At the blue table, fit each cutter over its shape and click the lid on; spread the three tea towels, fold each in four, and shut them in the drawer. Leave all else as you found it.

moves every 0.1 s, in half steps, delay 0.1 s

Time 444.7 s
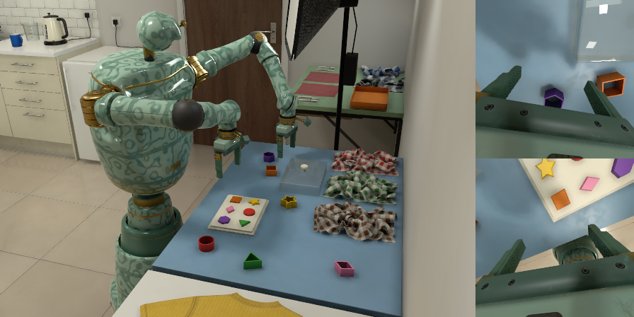C525 R488679620500600500446500416110e460602556 L548695692500600500447500415110e519588733

hold
E491498
E469493
E438487
E406480
E379474
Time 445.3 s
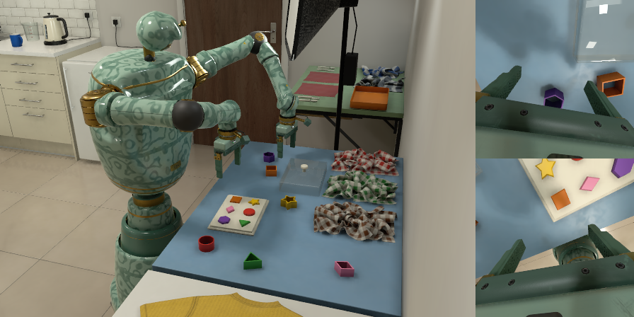C525 R488679620500600500446500416110e460602556 L548695692500600500447500415110e519588733

E362470
E357469
E366471
E386476
E416482
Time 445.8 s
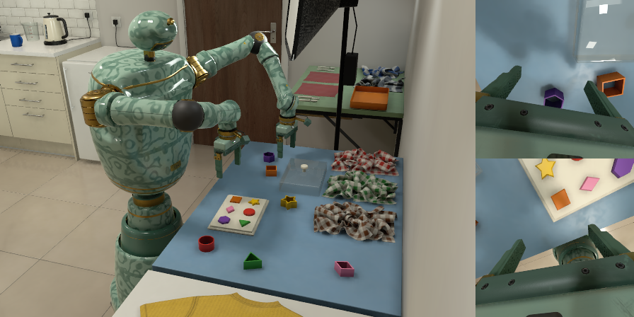C525 R488679620500600500446500416110e460602556 L548695692500600500447500415110e519588733

E451490
hold
hold
hold
hold
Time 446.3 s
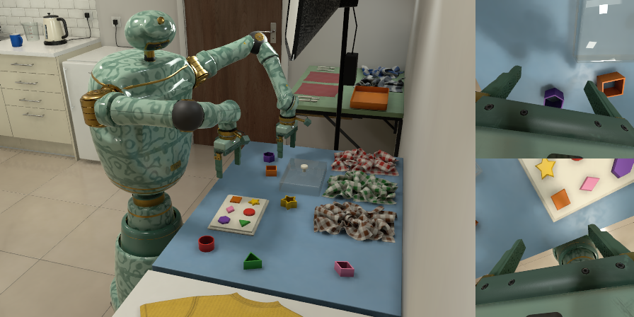C525 R488679620500600500446500416110e460602556 L548695692500600500447500415110e519588733

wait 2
R497500491
R494500480500502500496
R490500460 L498498499
R486502441500504500496
R482502426500504500500
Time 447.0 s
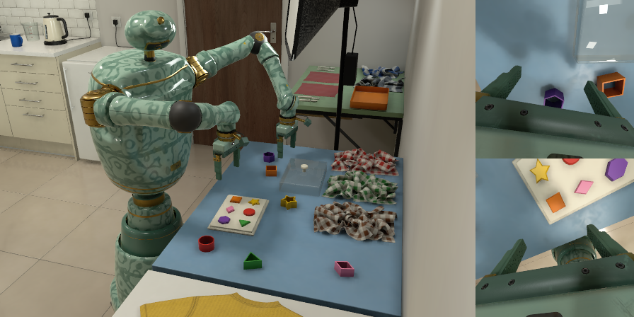C525 R487679615500600500445500416106e458602552 L548695692500600500447500415110e519588733

R480502417500504500497
R479504412500506500500
R481504413500506500496
R479504415499504502500
R479504415499504502495
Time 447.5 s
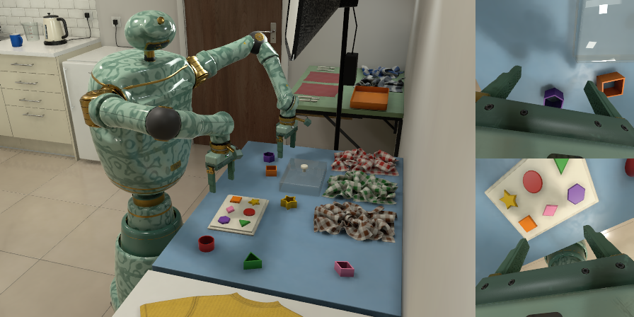C525 R482680592501600500442501419096e445600535 L548695692500600500447500415110e519588733

R479510415500506500500
R479516415500506500495
R478520416500506500500
R477524418500506500495
R477524418499508502500
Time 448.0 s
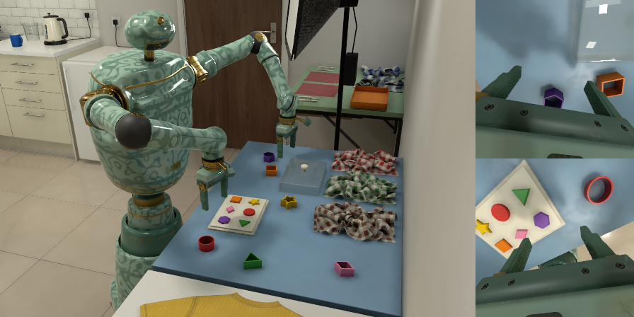C525 R476684568500600500438501422086e428600522 L548695692500600500447500415110e519588733

R479524419499508502497
R482520433
R485516447498504499500
R490510465
R494504480
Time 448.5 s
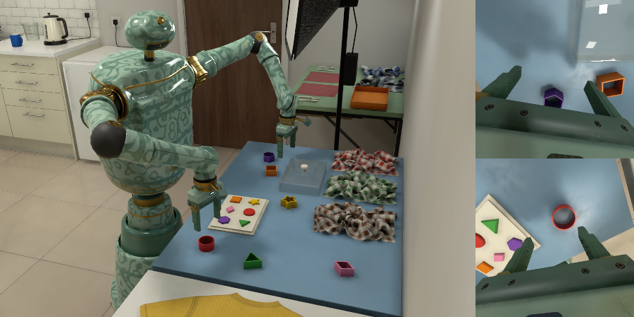C525 R471690549500600500433500425078e414603516 L548695692500600500447500415110e519588733

R497500491
R499500497
hold
hold
E502500
E518501
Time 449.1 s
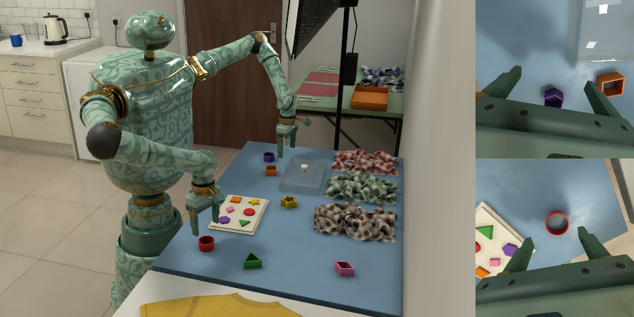C525 R470691546500600500433500426078e413603516 L548695692500600500447500415110e519588733

E548502
E581504
E605505
E611506
E597505
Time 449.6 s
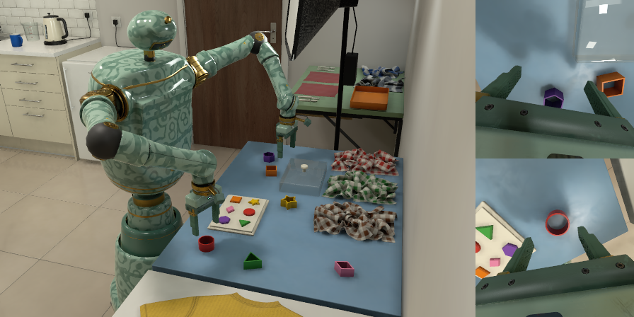C525 R470691546500600500433500426078e413603516 L548695692500600500447500415110e519588733

E566504
hold
hold
hold
hold
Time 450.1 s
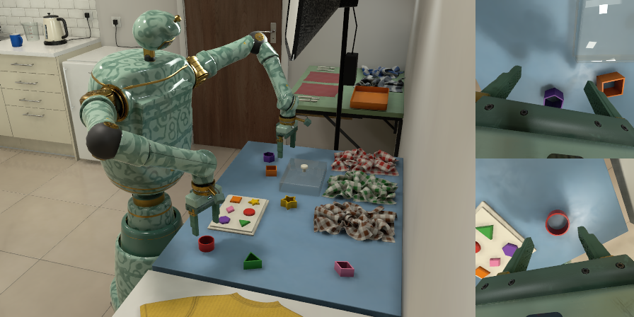C525 R470691546500600500433500426078e413603516 L548695692500600500447500415110e519588733

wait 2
R499506498500502500497
R500516494
R500532489500500500497
R500544489502500499493
R500546494
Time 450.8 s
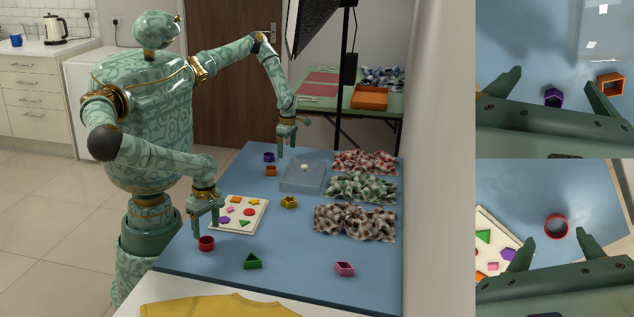C525 R470695544500600500433500426071e413605516 L548695692500600500447500415110e519588733

R499540498
R498528501
R498518501
hold
R500502500
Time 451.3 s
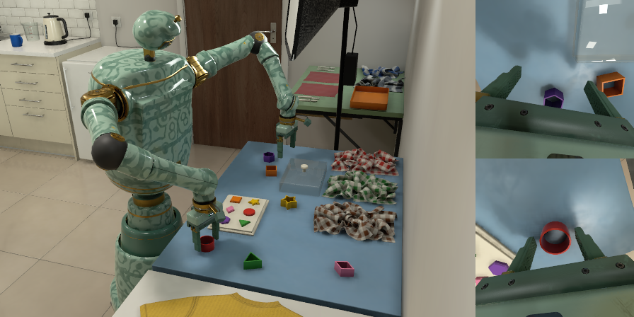C525 R470704544500600501432500426068e415611516 L548695692500600500447500415110e519588733

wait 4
R498498501
hold
hold
R500498500500500500497
hold
R498498501500500500497
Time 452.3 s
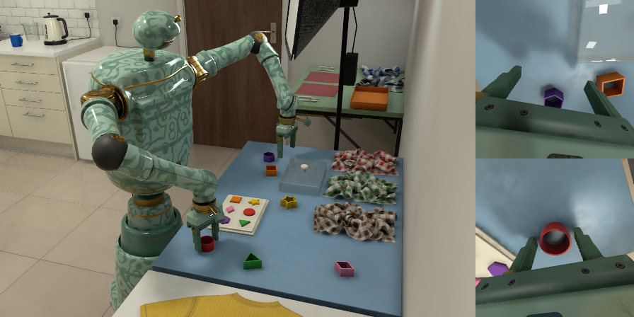C525 R470704544500600501432500426065e415611516 L548695692500600500447500415110e519588733

hold
R500500500500500500497
R500500500
R498500501500500500497
hold
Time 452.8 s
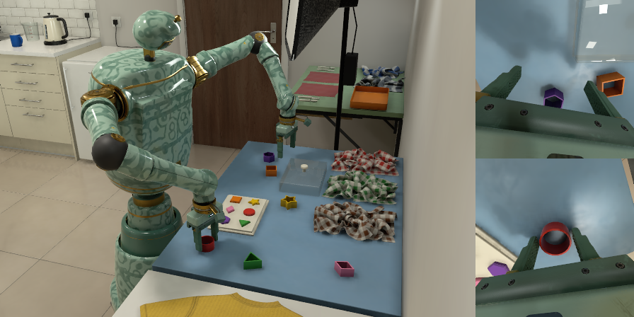C525 R470704544500600501432500426055e415611516 L548695692500600500447500415110e519588733

R500498500499500498497
R500498500
R500498500500500500497
hold
R500500500500500500497
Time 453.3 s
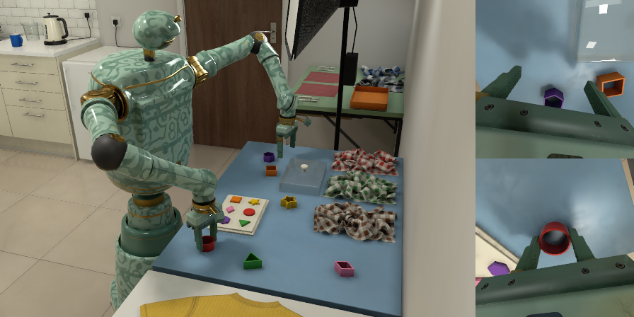C525 R470704544500600500433501426050e414611516 L548695692500600500447500415110e519588733

R498500501
R498500501500500500497
hold
R500500500500500500497
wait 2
R498490501
R501478502
R504462505498500501500
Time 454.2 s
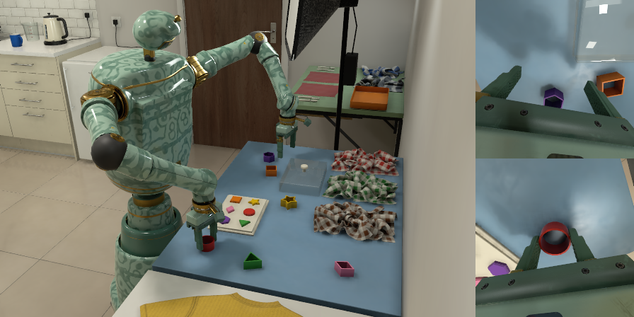C525 R470704544500600500433501426049e414610516 L548695692500600501447500415110e519588733

R510452511499498503500
R526460531499490503500
R540474547500484500500
R549488559500482500500
R553494564500480500500
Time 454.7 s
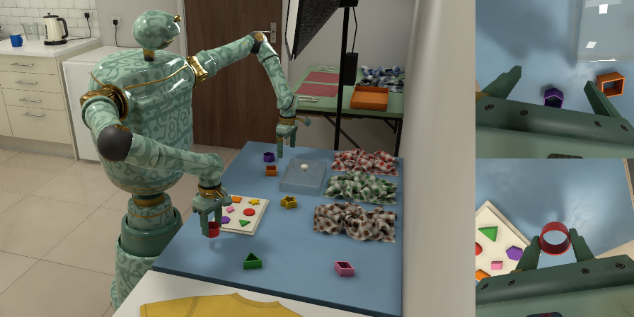C525 R475694550500600500438500422049e420605518 L548695692500600501447500415110e519588733

R554496568500478500500
R554498568500478500500
R554498568499480498500
R553498566501480497500
R553500566502480499500
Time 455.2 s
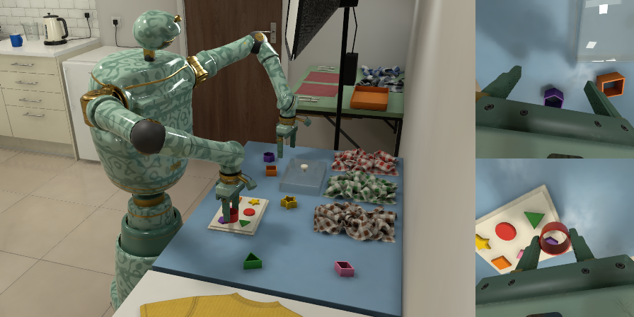C525 R491693568499600499454499411049e439606529 L548695692500600501447500415110e519588733

R551504565500482500500
R542506557499486498500
R533506545499490498500
R521504529501492497500
R511502517
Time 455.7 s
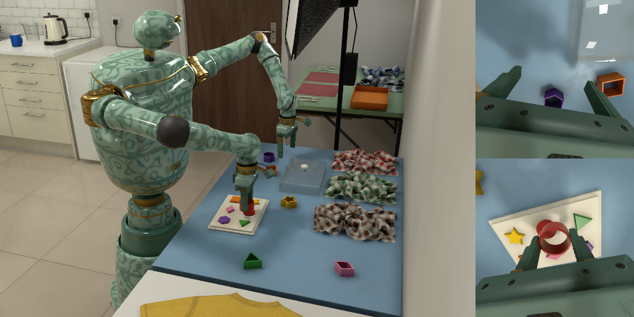C525 R504694584499600499468499405049e452609543 L548695692500600501447500415110e519588733

R505500509500498500500
R501500502500500500500
hold
hold
R500506500
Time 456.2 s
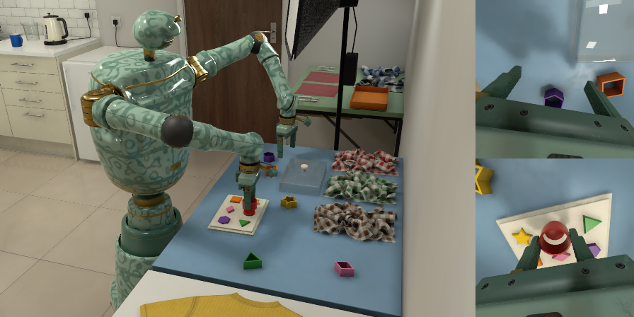C525 R505695586500600500470500405049e454610545 L548695692500600500447500415110e519588733

R500514500
R500516500
R500512500
R498506501
R498502501
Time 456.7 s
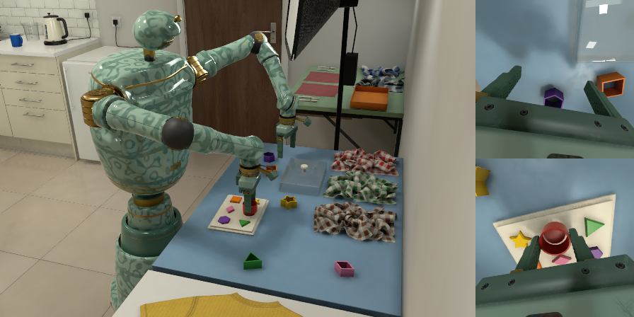C525 R506698586500600500470500405049e454612546 L548695692500600500447500415110e519588733

hold
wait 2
R500502500
R500504500
R498506501
R498508501
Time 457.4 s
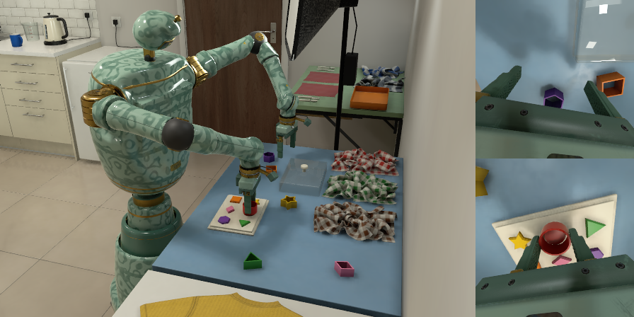C525 R506699586500600500470500405049e454612546 L548695692500600500447500415110e519588733

R500498500
hold
hold
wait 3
R498498501
R496498501
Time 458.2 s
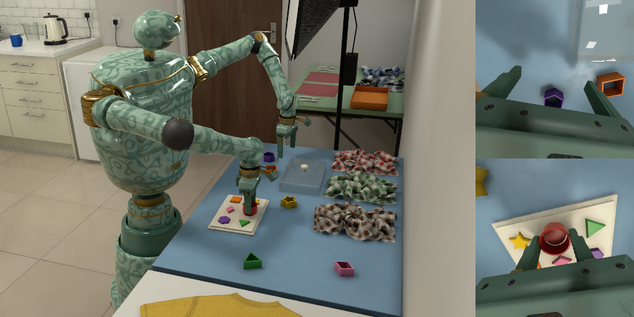C525 R506699586500600500470500405049e454612546 L548695692500600500447500415110e519588733

R496498501
hold
R496500501
R498502501
R498504501
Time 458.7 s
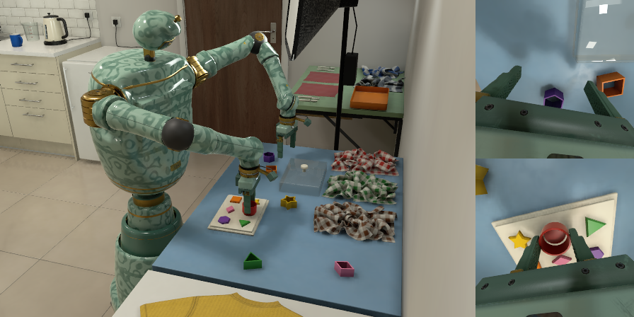C525 R505699587500600500470500405049e454612546 L548695692500600500447500415110e519588733

R498504501
R500504500
R500504500
hold
R500502500
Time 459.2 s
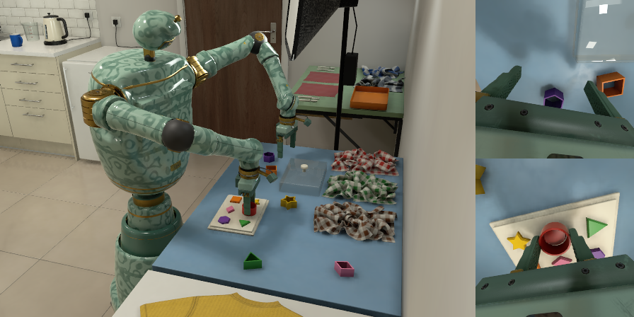C525 R505700587500600500470500405049e454613546 L548695692500600500447500415110e519588733

R500504500
R498504501
R498506501
hold
R500498500
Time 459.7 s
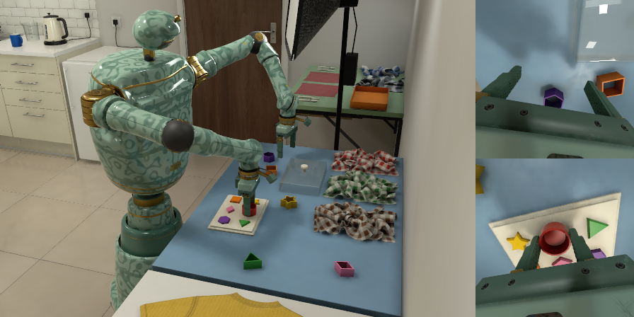C525 R505701587500600500470500405050e454613546 L548695692500600500447500415110e519588733

hold
R500500500500500500497
hold
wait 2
R500498500500500500513
hold
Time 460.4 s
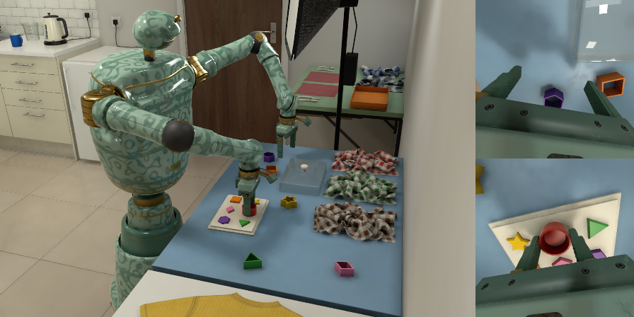C525 R505701587500600500470500405049e454613546 L548695692500600500447500415110e519588733

hold
R498500501
hold
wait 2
R500488500
R500476500
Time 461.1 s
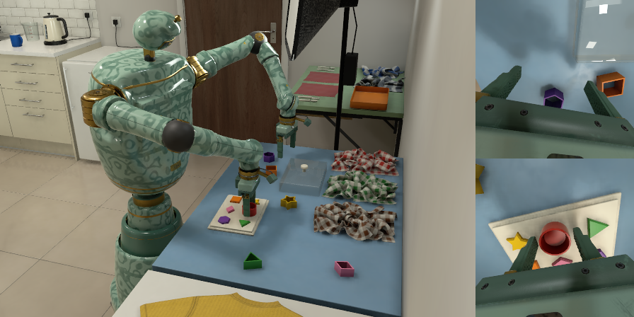C525 R505701587500600500470500405062e454613546 L548695692500600500447500415110e519588733

R499460496
R496450489500502500500
R495460463500510500500
R494478436500520500503
R492490418501526502500
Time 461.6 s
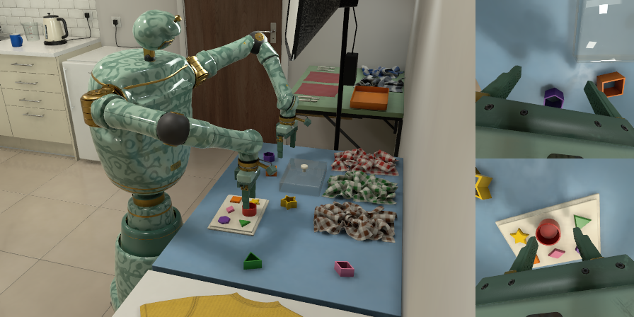C525 R504691581500600500465500406062e452607542 L548695692500600500447500415110e519588733

R490494412501526502500
R489496410500526500500
R491496410500528500503
R491496410500528500500
R491496410498526501500
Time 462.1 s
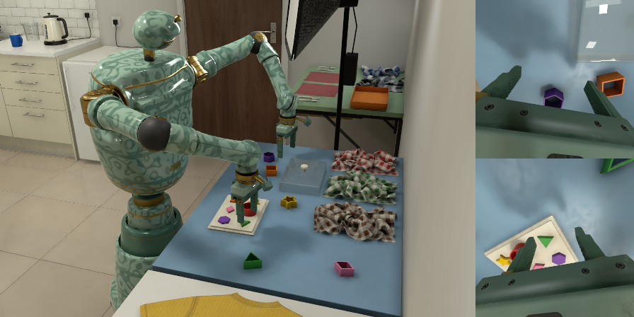C525 R502689557500600501442500419068e441606531 L548695692500600500447500415110e519588733

R493498409498526501500
R493500411500526500500
R498506411499524498500
R503510414499520498500
R504512428498516501500
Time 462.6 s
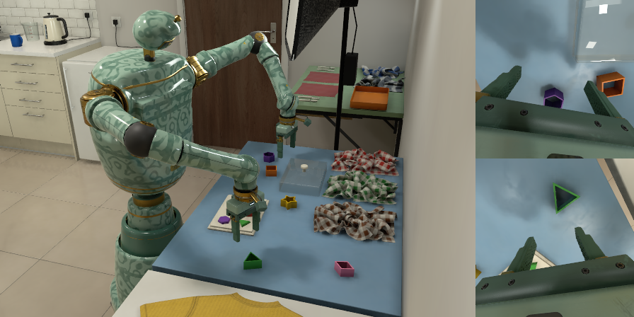C525 R500690532500600500424500435068e433607525 L548695692500600500447500415110e519588733

R506510445498512501500
R504506463
R501504478500504500500
R501502491
hold
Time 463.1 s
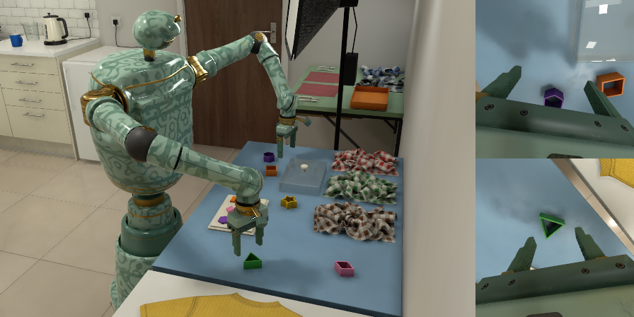C525 R501692520499600500419500441068e434610526 L548695692500600500447500415110e519588733

R500498500
hold
hold
R499506498
R501514497499502498497
R503526497
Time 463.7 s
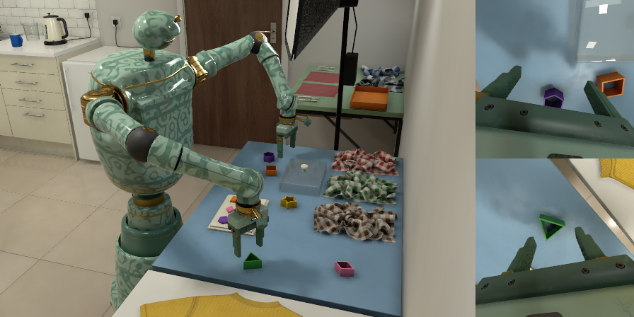C525 R501693520500600500419500441068e434611526 L548695692500600500447500415110e519588733

R504536494499502498500
R502538495
R500534500500500500497
R500524500
R498514501
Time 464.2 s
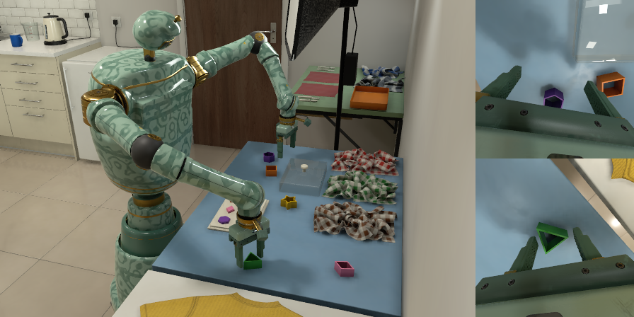C525 R502703519500600500418500442062e436617528 L548695692500600501447500415110e519588733

R500506500
hold
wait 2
R498498501500500500497
hold
hold
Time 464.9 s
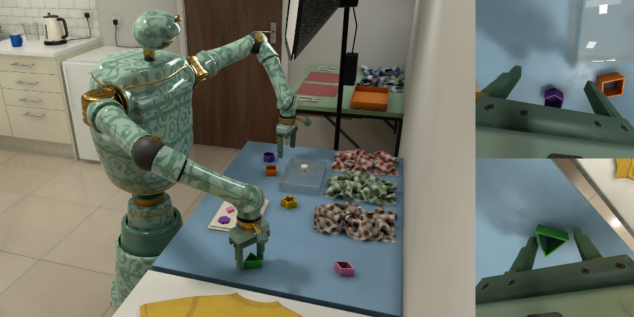C525 R502704519500600500418500442062e436618529 L548695692500600500447500415110e519588733

R500500500500500500497
hold
R498498501499500498497
R498498501
R500498500500500500497
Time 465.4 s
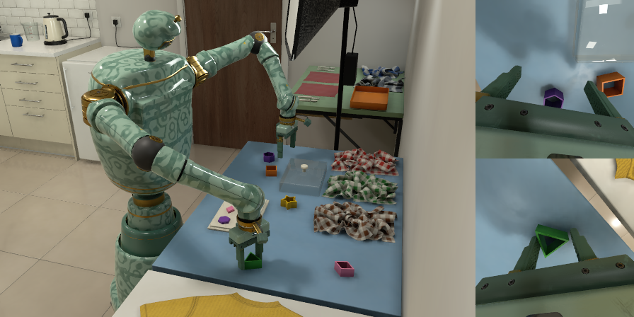C525 R502704519501600500418500442053e436618528 L548695692500600500447500415110e519588733

hold
R498500501500500500497
R498500501
R500498500500500500497
hold
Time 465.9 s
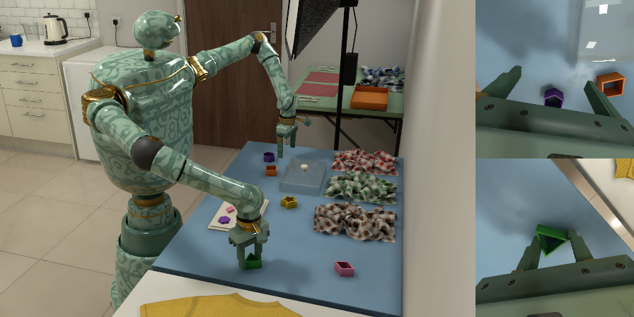C525 R502704519501600500418500442047e436618528 L548695692500600500447500415110e519588733

R500500500500500500497
R498500501
R498498501500500500497
hold
hold
hold
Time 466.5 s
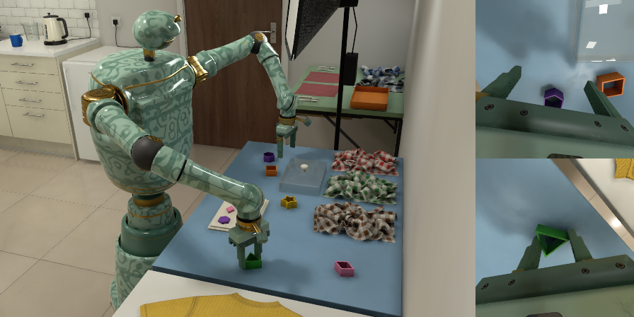C525 R502704519500600500418500442046e436618528 L548695692500600500447500415110e519588733

R499490503
R499478503
R498460505
R496448512500498500500
R496458536500488500500
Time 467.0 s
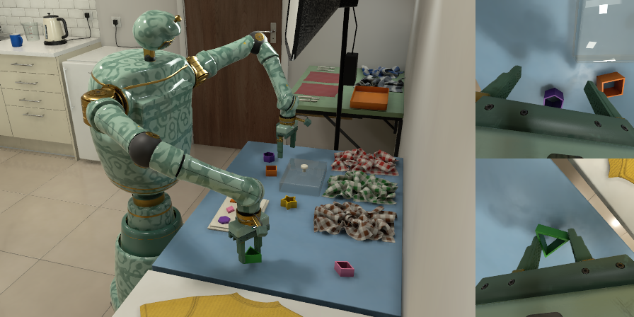C525 R502698520501600500418500442046e435615527 L548695692500600500447500415110e519588733

R496478559500478500500
R494492572501470502500
R494496577501468502500
R493498581500468500500
R495498580500468500500
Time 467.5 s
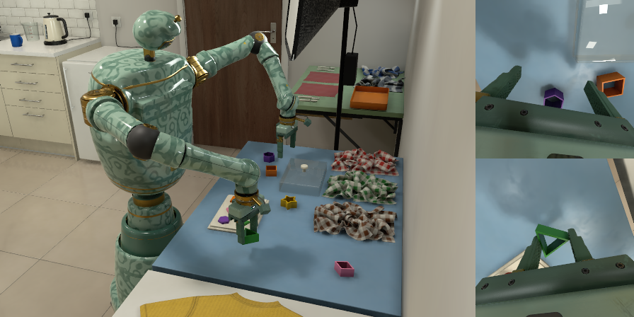C525 R501693537500600500434500424046e435609526 L548695692500600501447500415110e519588733

R494496579500468500500
R494498579500468500500
R494498579501468502500
R494500577501470502500
R493504564500478500500
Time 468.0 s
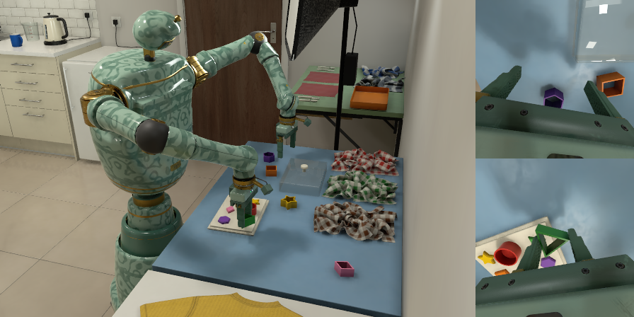C525 R500693559500600499460499408046e440607530 L548695692500600501447500415110e519588733

R494510549502486499500
R496512529
R498512518
hold
R501502502500500500500
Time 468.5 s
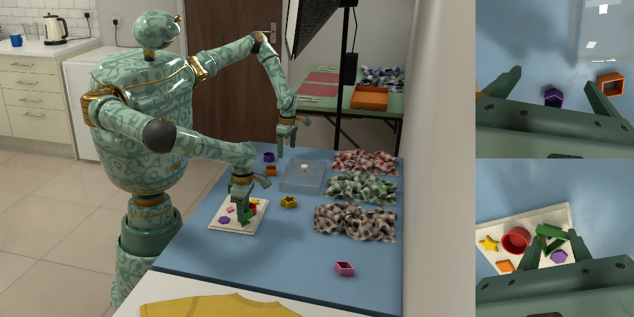C525 R499696569500600500469500405046e444608534 L548695692500600501447500415110e519588733

hold
hold
R497498499
R497500499
R497504497
R497506497
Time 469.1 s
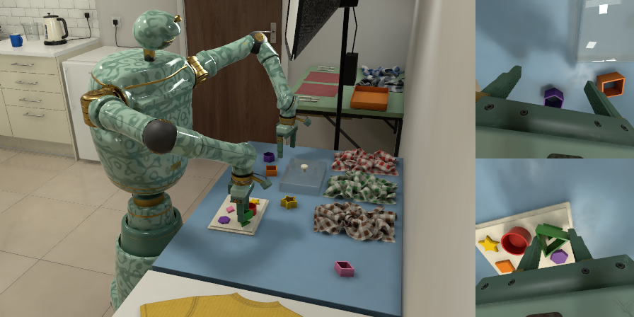C525 R499696569500600500469500405046e444608534 L548695692500600500447500415110e519588733

R499504498
R500504500
R498504501
R498504501
R498504501
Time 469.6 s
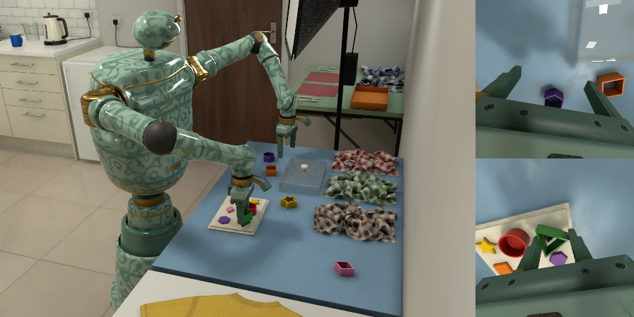C525 R499698568500600500469500405046e444609534 L548695692500600500447500415110e519588733

R498506501
R500506500
R500504500
R500504500
R500504500
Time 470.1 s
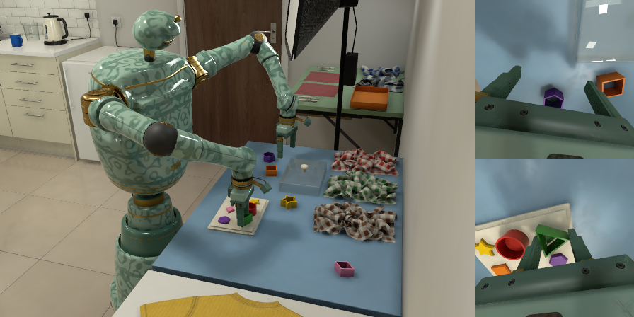C525 R499699568500600500469500405046e444610534 L548695692500600500447500415110e519588733

R500504500
R498504501
R498504501
R500504500
R500506500
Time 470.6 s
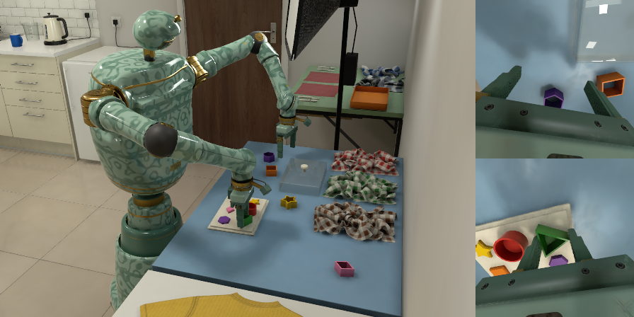C525 R499701568500600500469500405046e444611534 L548695692500600500447500415110e519588733

hold
R500500500
hold
hold
hold
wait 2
